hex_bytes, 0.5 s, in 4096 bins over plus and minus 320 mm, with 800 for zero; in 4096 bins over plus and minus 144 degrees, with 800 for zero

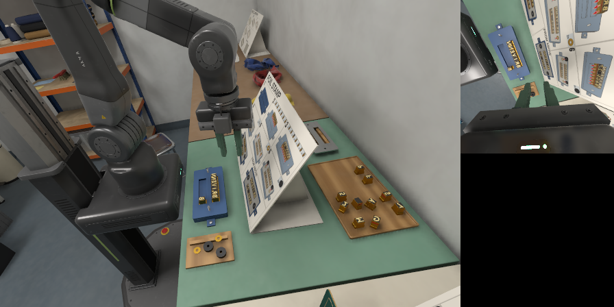R -43 326 418, 0 100 -1, 99 0 -13, 26. Base. Camera 541, -9 62 78, 99 14 0

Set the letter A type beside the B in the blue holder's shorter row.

815ACF5A98018028B8C33800800800
